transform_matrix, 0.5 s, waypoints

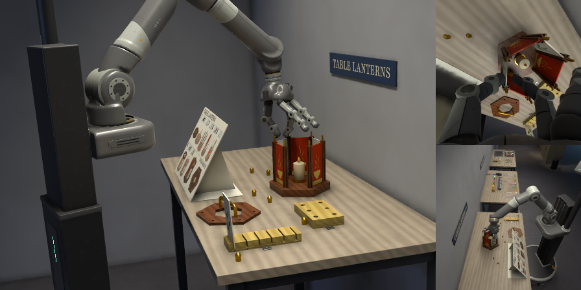R 645 -52 201, 4 -12 -99, 30 -95 13, 13, tips 0 -19 176, 30 124 157, 0 17 178, -30 124 157. Base. Camera -483 -1592 614, 48 85 -23, 86 -50 -6
matrix: 0.953 0.300 0.045 0.645 0.304 -0.945 -0.120 -0.052 0.006 0.127 -0.992 0.201; gripper: 0.013; thumb: 0.000 -0.019 0.176; index: 0.030 0.124 0.157; middle: 0.000 0.017 0.178; ring: -0.030 0.124 0.157
base: 0.000 0.000 0.000

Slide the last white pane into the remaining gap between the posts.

matrix: 0.906 0.421 0.049 0.585 0.424 -0.899 -0.112 -0.099 -0.003 0.122 -0.993 0.259; index: 0.030 0.125 0.157
base: 0.000 0.000 -0.001
